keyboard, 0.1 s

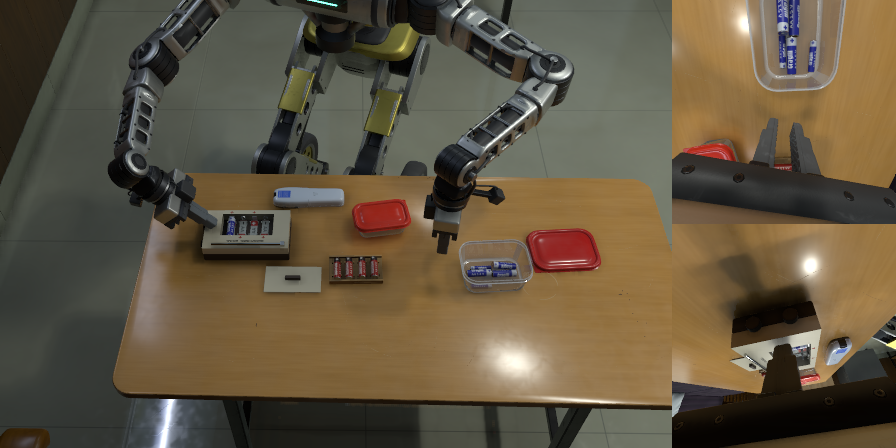R -279 1175 976, 64 76 -1, 1 0 100, 0. L 198 1143 890, -1 100 -5, -22 -5 -97, 17. Base. Camera 1755, -1 77 64, 100 1 0

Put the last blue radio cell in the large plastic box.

R> f3 L> a24 r2 w5 k1 e4
